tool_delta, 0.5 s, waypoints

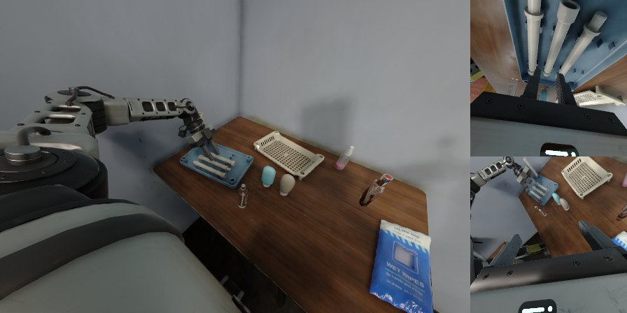R 318 155 111, -54 62 56, 84 34 43, 110. L -87 441 478, 46 85 -26, 50 0 87, 30. Base. Head 39 43. Camera 507, 0 68 73, 100 0 0

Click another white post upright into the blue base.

R500500500 L534501537501500500500 B500500500
